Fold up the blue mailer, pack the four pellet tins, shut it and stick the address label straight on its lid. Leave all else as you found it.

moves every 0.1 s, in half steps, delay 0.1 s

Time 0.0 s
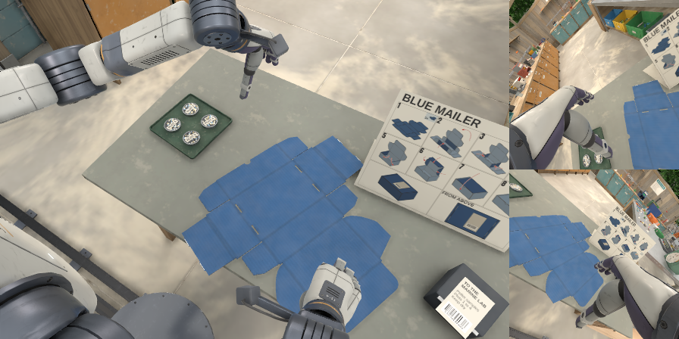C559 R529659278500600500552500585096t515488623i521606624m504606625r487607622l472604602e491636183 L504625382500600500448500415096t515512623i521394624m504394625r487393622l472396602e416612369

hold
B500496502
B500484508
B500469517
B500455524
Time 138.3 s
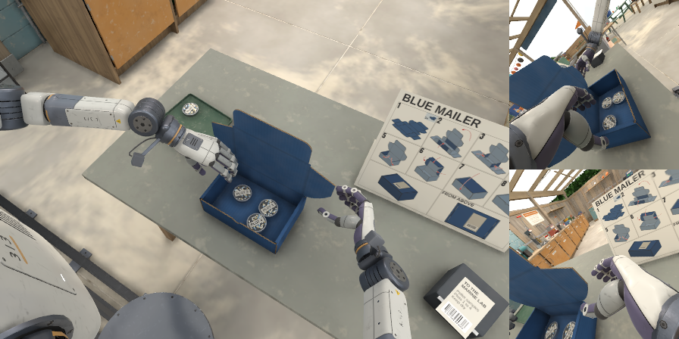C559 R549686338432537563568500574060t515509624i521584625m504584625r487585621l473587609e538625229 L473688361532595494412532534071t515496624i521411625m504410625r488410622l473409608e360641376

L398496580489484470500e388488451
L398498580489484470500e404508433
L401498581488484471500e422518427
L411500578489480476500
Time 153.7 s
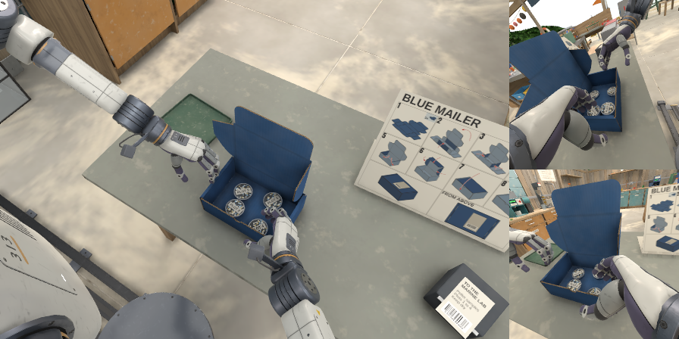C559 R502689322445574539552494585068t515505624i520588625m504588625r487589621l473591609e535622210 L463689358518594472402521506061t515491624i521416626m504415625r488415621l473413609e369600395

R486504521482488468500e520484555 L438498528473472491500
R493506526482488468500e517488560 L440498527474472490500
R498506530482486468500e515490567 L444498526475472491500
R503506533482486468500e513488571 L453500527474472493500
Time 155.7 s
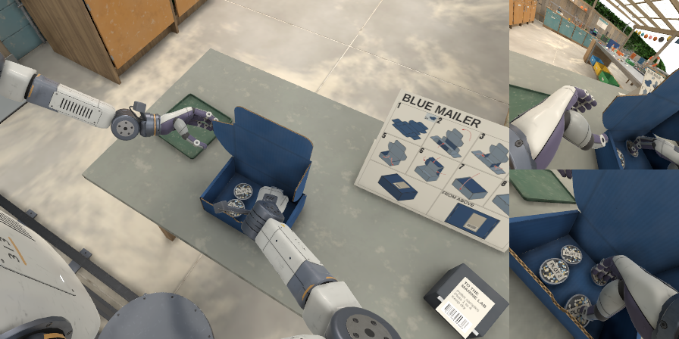C559 R507713343497600501527499596068t515504624i520588625m504586624r487589621l473591609e535625253 L471687390583539460456501410061t515491624i521416626m504415625r488415621l473413609e355623385

Rt501502500m500505502 L522502470
L512502483
Rt501502501m500506502
hold
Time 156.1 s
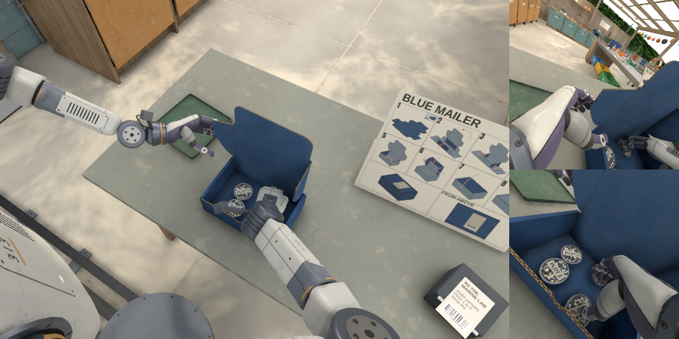C559 R507713343497600502526499596068t515504624i520588625m504586625r487589621l473591609e535625253 L475687384584538461458500409061t515491624i521416626m504415625r488415621l473413609e358625385

Rm500506502
Rt501502500m500507501
hold
Rt501502500m501508501
L504502505
L504504505
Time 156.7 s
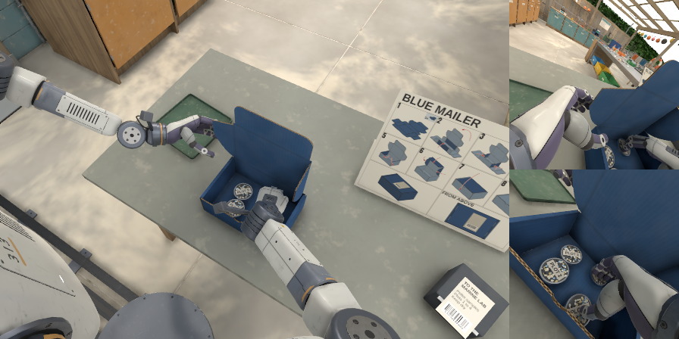C559 R507713343497600502527499596068t515505624i520588625m504588625r487589621l473591609e535625253 L475687383584538461457500409061t515491624i521416626m504415625r488415621l473413609e358625385

Rm500506502 L505504503
hold
Rt501503500m500503502
hold
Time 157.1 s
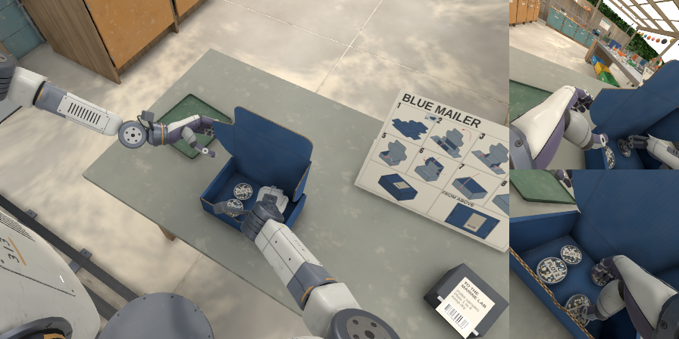C559 R507713343497600502526498596071t515505624i520588625m504592626r487589621l473591609e535626253 L476687384584538461457500410061t515491624i521416626m504415625r488415621l473413609e358625385

Rm500501501
Rm499500501
Rt500503500m499499501
hold
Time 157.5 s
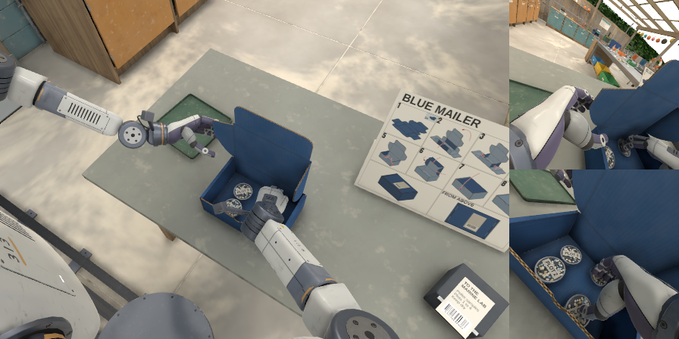C559 R507713343497600503526498596070t515505624i520588625m504592626r487589621l473591609e535626253 L476687384584538461457500409061t515491624i521416626m504415625r488415621l473413609e358625385

Rm500498500
hold
Rm500497500
Rm500496501
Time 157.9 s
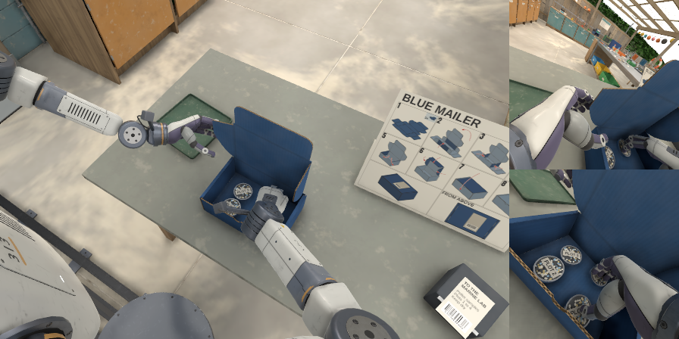C559 R507713343497600502526499596069t515506624i520588625m504592625r487589621l473591609e535626253 L476687384584538461457500409061t515491624i521416626m504415625r488415621l473413609e358625385

Rt500502500
Rm500495501
Rt500502501
Rm500495501
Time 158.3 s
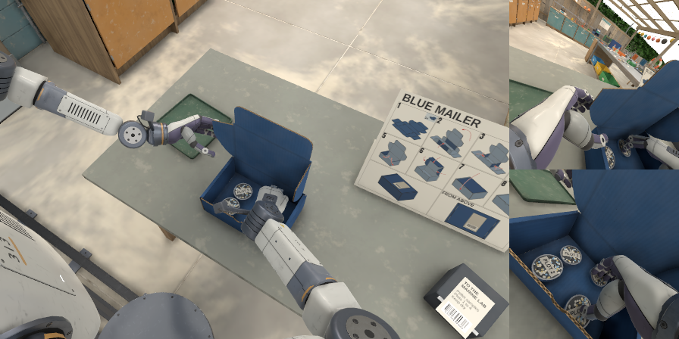C559 R507713343497600502526498596069t515506624i520588625m504591625r487589621l473591609e535626253 L476687384584538461457500409061t515491624i521416626m504415625r488415621l473413609e358625385

Rm500494501
Rt500502500
Rm500494500
Rm500494500
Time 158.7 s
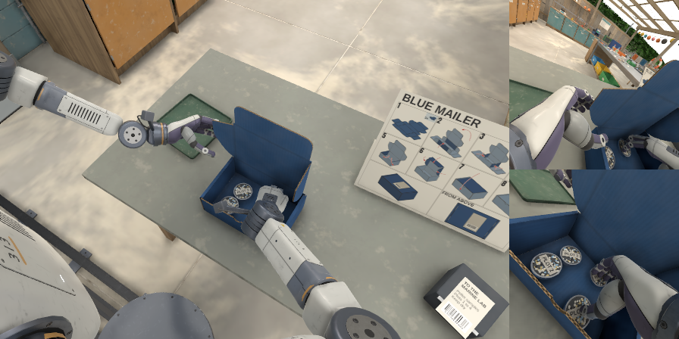C559 R507713344497600502526499596069t515505625i520588625m504590626r487589621l473591609e535625253 L476687384584538461457500409061t515491624i521416626m504415625r488415621l473413609e358625385

Rt500502500m500494500
Rm500495500
hold
hold
Rm500499501
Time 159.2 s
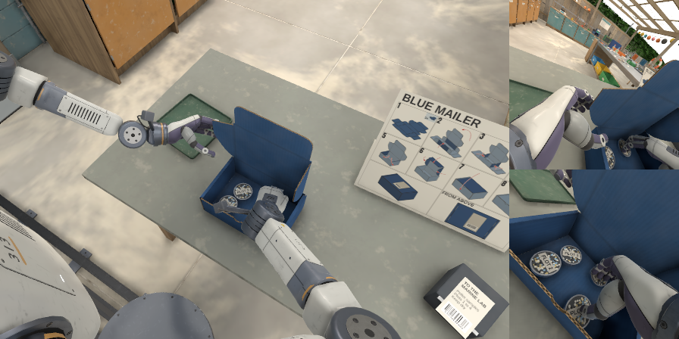C559 R507713343497600502526499596066t515506624i520588625m504586625r487589621l473591609e535625253 L476687384584538461457500409061t515491624i521416626m504415625r488415621l473413609e358625385

Rt499501500m500500501
Rt499500500m500501501
Rt500505500i501495500m500494501r500495500l500496501
Rm500495500l500495501 L496500498
R501516494i500495500r500495500l500496500 L491500492
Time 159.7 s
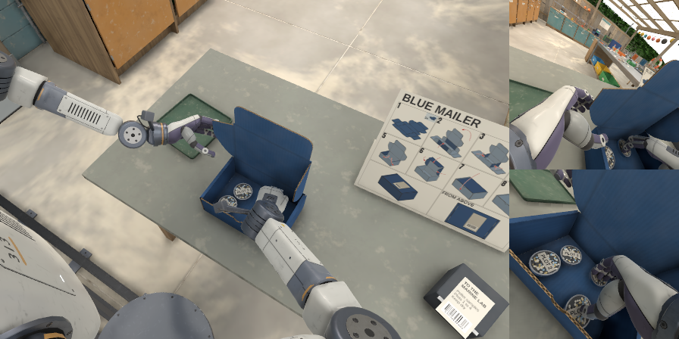C559 R507713343497600502526499596063t515507624i521585625m504583625r487585621l473587610e535625253 L476687384584538461457500410061t515491624i521416626m504415625r488415621l473413609e358625385

R501516494t500505500i500495500m500496500r500495500l500497500 L480502478500498500500
R500516497t500505500l500497500 L473502465500496500500
R502516499t500505500i500497500l500497500 L475502449e485496497
R503516500t500504500m500500501 L489500437
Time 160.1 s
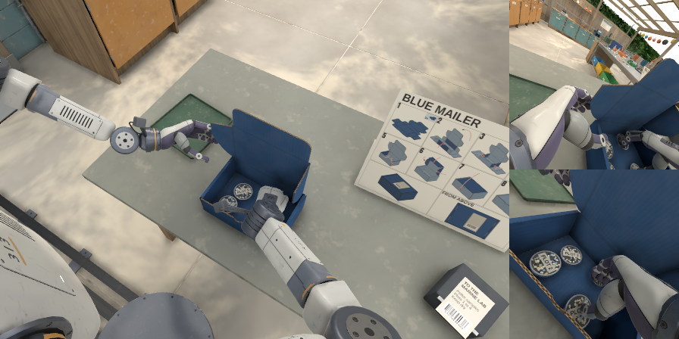C559 R507713343497600501526500596058t515508624i521580625m504580624r487580621l473583610e535625253 L471687378585538462459500409061t515491624i521415626m504415625r488415621l473413609e355625385

R503516500t500511500i500495500m500498501 L510500431m500501500
R503516500t501520498i500491499m500497500 L530500431500500500500i500503500
R502518499t501524498i500490499m500496500 L549502439500498503500m500502500
R503518500t500503500i500504500m500502501 L563500451501494504500i500504500
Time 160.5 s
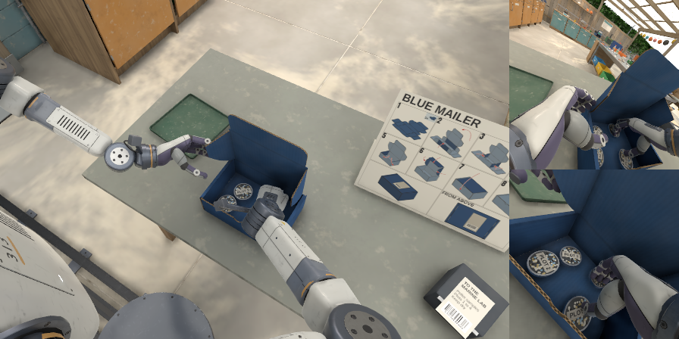C559 R507713344497600501526500596045t515515624i521573625m504577624r487580621l473582609e535625254 L473687365585538464461500408061t515491624i521414625m504415625r488415621l473413609e357627384

R503520500t500496501i500508501m500504501 L568500467503484508500
R503522498t499490501 L567500478503476510500e582526497
Rt499491501i500505500m500506501 L559500491503472513500i501502500
R502524493t499491501i500504500m501505502 L553500499504472515500
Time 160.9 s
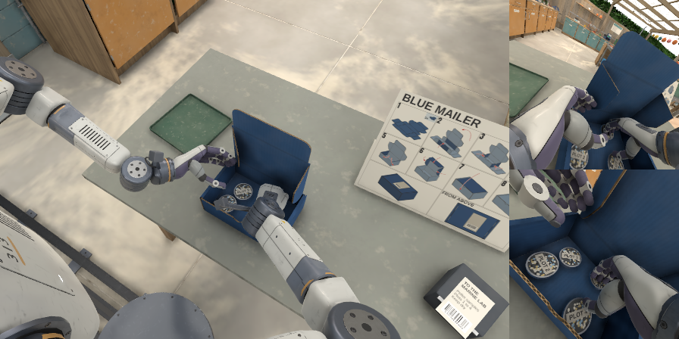C559 R508713345496600502526499596044t516519624i521577625m504578624r487580621l473582609e535625255 L484687359587544475473500404059t515491624i520418625m504416625r488415621l473413609e370633383

Rt499491501 L547500508503476513500
Rt499491501 L544500514502482509500i501499500
Rt498491501i500499500m500504502 L540500522i501498500
Rt498491501m500504502 L534502524i500497500
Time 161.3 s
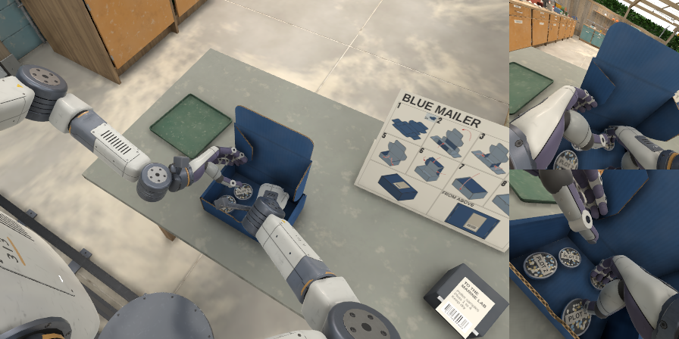C559 R508713345497600502526499596049t516516624i521581625m505579625r487580621l473582609e535625255 L493687361586550489488500401059t515491624i521419625m504416625r488415621l473413609e382636381

Rt498491501 L522502518m500499500
Rt498491501
Lm501497500
Rt498490500
